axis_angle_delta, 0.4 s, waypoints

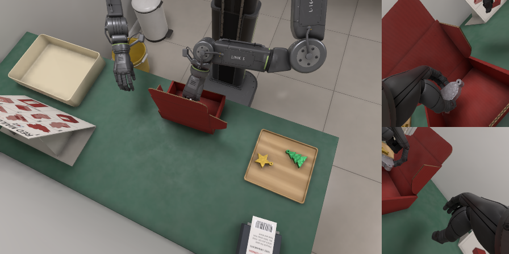R 474 -219 143, 31 16 -94, 83 44 34, 52, tips 13 7 105, 18 72 105, 3 72 105, -10 72 102, -23 74 92. L 440 18 118, 1 0 -100, -99 11 -1, 32, tips 13 -16 105, 20 -60 105, 5 -60 105, -9 -36 47, -18 -35 43. Base. Camera 778 244 869, -29 -22 -93, -40 91 -9

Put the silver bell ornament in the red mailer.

right position: -0.1 -0.1 0.0; rotation: 0.55 -0.70 0.46 0.1; gripper: 5.2; thumb: 0.0 0.0 0.0; index: 0.0 0.0 0.0; middle: 0.0 0.0 0.0; little: 0.0 0.1 0.0
left position: 1.1 -5.9 -4.8; rotation: 0.10 0.94 -0.33 0.3; gripper: 1.7; thumb: 0.1 -1.5 -0.3; index: -0.1 0.7 -0.1; middle: 0.0 0.8 -0.2; ring: 0.0 0.1 0.1; little: 0.0 0.0 0.0
base: 0.0 0.0 0.0
